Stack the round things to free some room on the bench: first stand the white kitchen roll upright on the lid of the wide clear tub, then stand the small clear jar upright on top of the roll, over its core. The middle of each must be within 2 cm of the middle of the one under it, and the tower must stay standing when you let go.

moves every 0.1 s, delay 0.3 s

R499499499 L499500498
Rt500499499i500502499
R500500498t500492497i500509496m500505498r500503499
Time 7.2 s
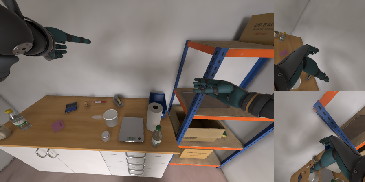C534 R562546328416517551553510584096t515488623i521606624m504606625r487607622l472604602e601593248 L446509341533522592594491468096t515512623i521394624m504394625r487393622l472396602e407540272

R500500498t499485492i500515491m500514492r500509495l499505497
Rt501480487i500522485m500516489r500515490l499511492
Rt501483487m500515488r500517488l498518484
Rt499490491l499514487
Rt500495495i500505495m500508493r500508494 L500499499
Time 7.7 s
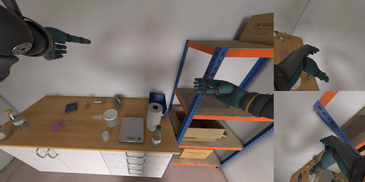C534 R562546328416517551553510584096t515478619i521615620m504615621r487612619l471607601e601593248 L446509341533522592594491468096t515512623i521394624m504394625r487393622l472396602e407540272

Rt500498497r500506495l499504495
Rt500501500i500499500m500501499r500502498l500501499
R498502500500501499500t500507506i500491507m500493507r500491507l502494507
R495507502499502497500t500512510i500488510m500489510r500487510l502490510
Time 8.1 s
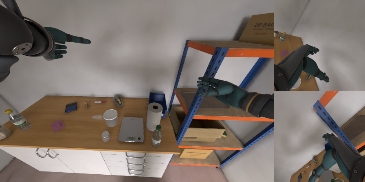C534 R562546328416517551553510584096t515464608i521629608m504628610r487628608l470623587e601593248 L446509341533522592594491468096t515512623i521394624m504394625r487393622l472396602e407539272

R491514504497503495500t500511509i500489509m500488509r500488509
R488520507495504493500t500509506i500495504m500494504r500494504
R484525510493505491500t500503502i500499500m500499500
R482530512492506489500t500500499i500496501m500498500
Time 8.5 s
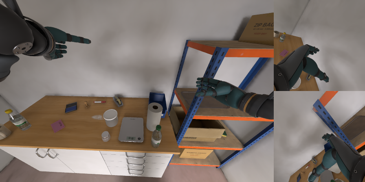C534 R561549329417520552555510583096t515472614i521620615m504621616r487620614l472616594e601592247 L446509341533522592594491468096t515512623i521394624m504394625r487393622l472396602e407539272

R480533513492507487500t500494496i500497502m500498502e503489514
R480534514492507487500t500499499i500498502e496493522
R480534514492507488500t500504502i500502499m500501500e489499527
R479535514492507488500t500513505i500496501m500497500e482505531
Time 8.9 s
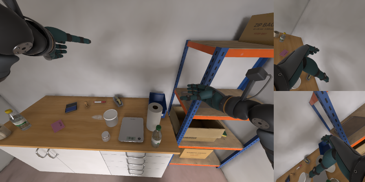C534 R554561335426538555563510577096t515477617i521615618m504617618r487616616l472613596e603588251 L446509341533522592594491468096t515512623i521394624m504394625r487393622l472396602e407539272

R479534514492507488500t500501500i500499500m500499500
R481533513492507488500t500501500i500501500
R483529511493506489500t500504502i500499501m500499501
R485524509495504491500t500514505i500494502m500496501
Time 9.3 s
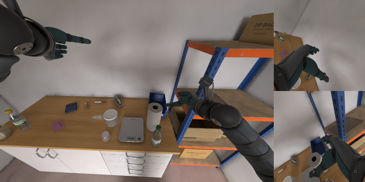C534 R546577342441557557572506569096t515483619i521613619m504615620r487616616l472613596e596589263 L446509341533522592594491469096t515512623i521394624m504394625r487393622l472396602e407539272

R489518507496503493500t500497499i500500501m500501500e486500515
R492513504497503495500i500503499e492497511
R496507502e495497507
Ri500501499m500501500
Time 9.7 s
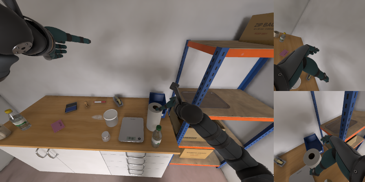C534 R540590347455570555578501562096t515489622i521610620m504612621r487616616l472613596e588591272 L446509341533522592594491468096t515512623i521394624m504394625r487393622l472396602e407539272

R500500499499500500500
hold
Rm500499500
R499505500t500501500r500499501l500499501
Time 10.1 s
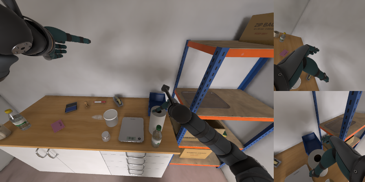C534 R538592348459573555580500560096t515479618i521615619m504615620r487616616l472613596e587590273 L446509341533522592594491468096t515512623i521394624m504394625r487393622l472396602e407539272

R498512501e504497498
R496519504e507490501
R493523508t500499500r500499501e508484505
R492523510t500503503i500496503m500496503r500495503l500496503e504483509
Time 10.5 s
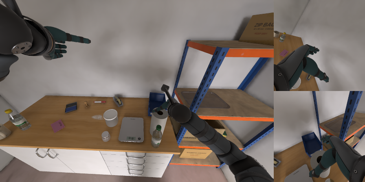C534 R538594348459573554580500561096t515479618i521614619m504615620r487616617l472613596e588590273 L446509341533522592594491468096t515512623i521394624m504394625r487393622l472396602e407539272

R493520510e501485510
R494515507i500495503m500496503e499489508
R496510504t500504501m500498500l500498501e498492506
R498505502t500502501m500499501e498496504 L500500498
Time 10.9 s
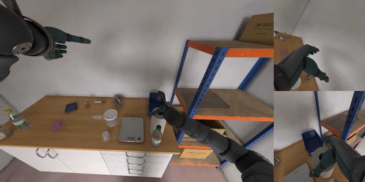C534 R535604352459573554580500560096t515480619i521613620m504613622r487613619l472610598e590583276 L446509341533522592594491469096t515512623i521394624m504394625r487393622l472396602e407539272

R499501500m500499500e498498503
hold
Rt500502501i500499501r500499501
Ri500494503m500494502r500493502l500495503
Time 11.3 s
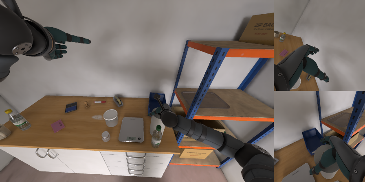C534 R533608355459573554580500560096t515484621i521609622m504610623r488610620l472607600e590581278 L446509341533522592594491468096t515512623i521394624m504394625r487393622l472396602e407539272

Ri500488503m500489502r500487501l500491505
Ri500487502m500489501r500487501l500492505
Ri500493500m500489500r500490500
Ri500496500m500495500l500507496
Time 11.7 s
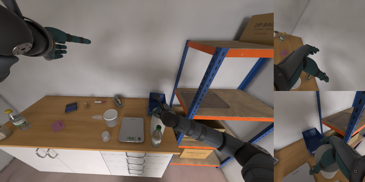C534 R533608355459573554580500561096t516484622i521606624m504606624r488606621l472605602e590581278 L446509341533522592594491468096t515512623i521394624m504394625r487393622l472396602e407539272

Rt499507502m500499500r500496500l500502499
Rt499516504i500494501m500499500
Rt499524504i500490501m500497500l500501499
Rt499523504i500490501m500496500l501500500
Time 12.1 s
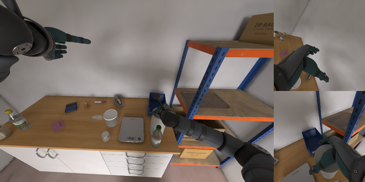C534 R533608355459573554580500561095t516484622i521595625m504595625r488594622l472603603e589581278 L446509341533522592594491468096t515512623i521394624m504394625r487393622l472396602e407539272

Rt498525503i500488500m500491500r500498500l501498501
Ri500491499m500492500r500493500l501498501
Rt496515501i500495499r500497500l501499501
Rt495507500i500501499m500499500r500498500l502501499
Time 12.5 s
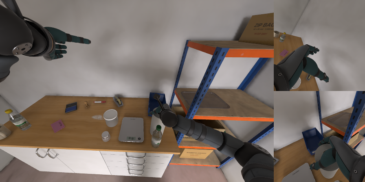C534 R533608355459573554580500561074t520499626i521585627m504592625r488592622l471605602e590581278 L446509341533522592594491468096t515512623i521394624m504394625r487393622l472396602e407539272

Rt495501500i500505500m500501500
Rt495498500i500506500m500502500l502498501
Rt495497499i500505500
Rt496498499i500503500m500502500l501498501
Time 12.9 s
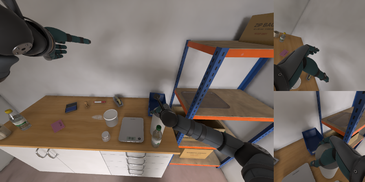C534 R533608355459573554580500560064t520504626i521580625m504586625r487593621l470606601e590581278 L446509341533522592594491468096t515512623i521394624m504394625r487393622l472396602e407539272

R500500499t497499499i500502500m500502500
Rt497499500i500502500l500499501
Rt498499500i500502500l500499501
R499499499
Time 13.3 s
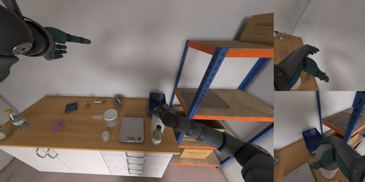C534 R533608355459573554580500560075t517497625i521586626m504588625r487591621l472603603e590581278 L446509341533522592594491468096t515512623i521394624m504394625r487393622l472396602e407539272

R499495499t499502500l501500500
R499489499t499505501i500498500m500499500r500499500l500499500
R500482499t499507501l500499500
R500479499t499506501i500502500m500502500r500502500l500501499
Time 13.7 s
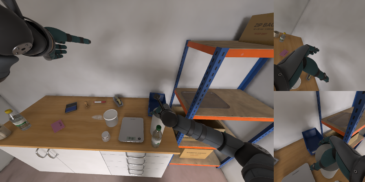C534 R533608355459573554580500561079t516494624i521588626m504590625r487591621l472602604e589580278 L446509341533522592594491468096t515512623i521394624m504394625r487393622l472396602e407539272

R500481499t499502499i500506500m500504500r500503500l500495503
R500485498i500506500
Rt500499499l500495503
R500498499l500497501
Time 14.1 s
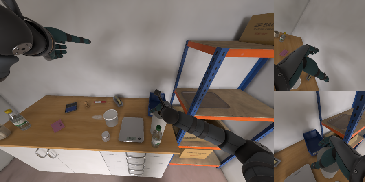C534 R533600355459573554580500560073t515501626i521588626m504590625r487592622l472601604e590577279 L446509341533522592594491468096t515512623i521394624m504394625r487393622l472396602e407539272

hold
hold
Rl501499501
Rl501498501
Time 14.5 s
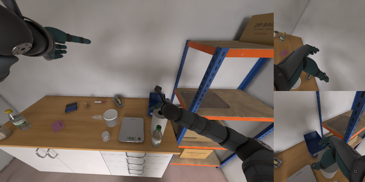C534 R533598355459573554580500560077t515501624i521593626m504593625r487594621l472595607e590577280 L446509341533522592594491468096t515512623i521394624m504394625r487393622l472396602e407539272

R501499498
Rl500501500
hold
hold
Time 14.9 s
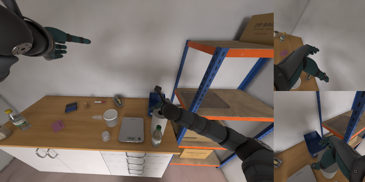C534 R533598354459573554580500561077t515501624i521593626m504593625r487594621l473593608e590577279 L446509341533522592594491468096t515512623i521394624m504394625r487393622l472396602e407539272

Rt500496500i500504500m500504500r500504500l500503499
Rt500491500i500509500m500509500r500508500l499507496
Rt500486498i500514498m500514499r500513499l499511494
Rt500484494i500515494m500517496r500516496l500511493
Rt500487494i500512494m500513495r500514495l500510494
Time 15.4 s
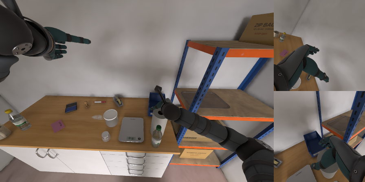C534 R533598354459573554580500560085t515496625i521597626m504597625r487597622l472597606e590577279 L446509341533522592594491468096t515512623i521394624m504394625r487393622l472396602e407539272

Ri500510495l500508495
Rt500497498
Rm500501500
R501499498t502500500
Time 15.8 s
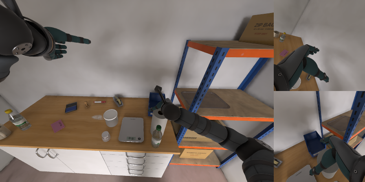C534 R533598354459573554580500560096t515480619i521610622m504614621r487614617l472610598e590577279 L446509341533522592594491468096t515512623i521394624m504394625r487393622l472396602e407539272

R504496493t500500499
R507493487t500499500
R511495482
R513501480
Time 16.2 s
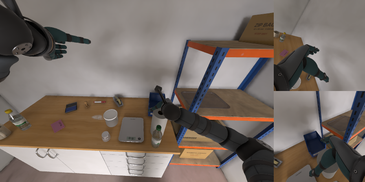C534 R534597353459573554580500561096t516480618i521613621m504615621r487615617l472612597e591576279 L446509341533522592594491468096t515512623i521394624m504394625r487393622l472396602e407539272

R509513486
R503522495t500505502i500496501m500497502r500497502l500496503
R500523499t500504501i500495501m500499500r500495503
R500519499t500508503i500494502m500498500
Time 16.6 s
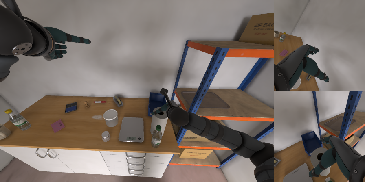C534 R538598347459573554580500560096t515479619i521613621m504615621r487615617l472612597e596576274 L446509341533522592594491468096t515512623i521394624m504394625r487393622l472396602e407539272

R500513499t500501501i500502499m500499500
R500508499t500503501i500501499m500498501r500494502l500498501
R499505498t500503501i500498501r500493502l500495503
R499503498500500500500t500499500i500504498m500498502r500501500l500500499
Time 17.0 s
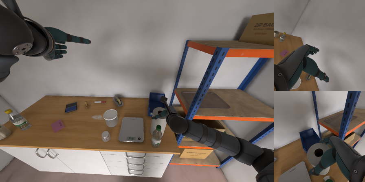C534 R539606347459573554580500560096t515485621i521604625m504612621r487611619l472608600e596579272 L446509341533522592594491468096t515512623i521394624m504394625r487393622l472396602e407539272

R499501499t500498500i500507497l500502499
Rt500499501i500502500r500495501l500497502
Rt500506503i500502500m500493502r500489501l500495503
Rt500512503m500488502l500491505
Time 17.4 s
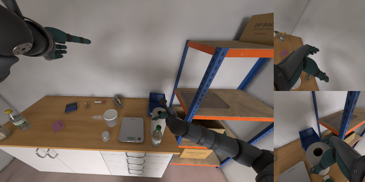C534 R538608346459573554580500561096t515485621i521607624m504610623r487609620l473604603e596579272 L446509341533522592594491468096t515512623i521394624m504394625r487393622l472396602e407539272

Rt500502501m500488502r500494500l500497502
Rt500499500m500494501r500495500l500497502
Rt499509503i500495502m500499500r500500501l500503499
Rt500520505i500491503m500499500r500502500
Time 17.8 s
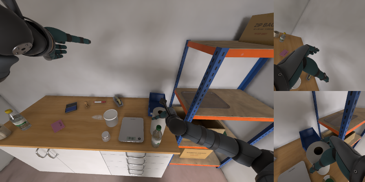C534 R538608346459573554580500561096t516488623i521609623m504602625r487599621l472596606e596579272 L446509341533522592594491468096t515512623i521394624m504394625r487393622l472396602e407539272

Rt500530505i500487504m500497500r500503500
Ri499486504m500494501r501497500
R501500499t499522503i499486504m500492501
Rt499518502i499484504m500490500
